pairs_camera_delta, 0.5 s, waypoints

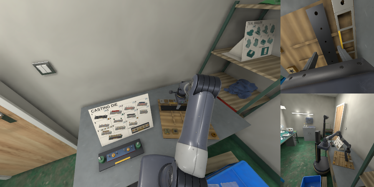R 337 103 867, 0 71 70, 3 -70 71, 68. Base. Head 9 45. Camera 765, 0 -71 -71

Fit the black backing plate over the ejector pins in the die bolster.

position x=+3 y=+32 z=+33 rotation rx=+0.6 ry=-0.4 rz=-0.8 | base forward=+0 left=+0 turn_left=+0.0
